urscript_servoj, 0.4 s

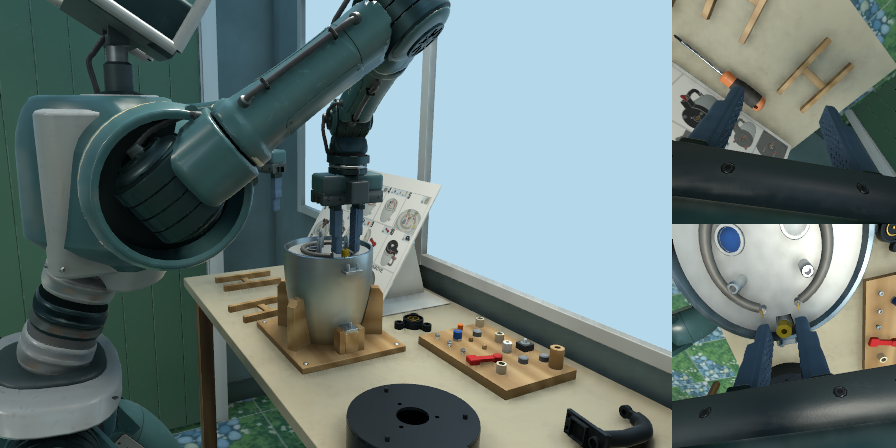R joints 131 15 -121 111 -55 64 -14, 366 -31 975, -1 0 -100, 100 0 -1, 23. L joints 120 78 -106 124 -78 98 -105, 346 333 986, 0 0 -100, -50 87 0, 72. Torso joints 341. Base. Camera -63 -829 1207, 45 87 -21, 89 -46 1
servoj([2.2800, 0.2669, -2.1044, 1.9297, -0.9596, 1.1093, -0.2476]) # right
rq_move(202) # right
servoj([2.0893, 1.3694, -1.8540, 2.1584, -1.3626, 1.7050, -1.8332]) # left
rq_move(88) # left
set_torso([0.341])
set_base([0.000, 0.000, 0.0000])

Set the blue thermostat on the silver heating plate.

servoj([2.2738, 0.3149, -2.1173, 1.8531, -0.9545, 1.1676, -0.2969]) # right
servoj([2.0887, 1.3678, -1.8543, 2.1572, -1.3626, 1.7045, -1.8330]) # left
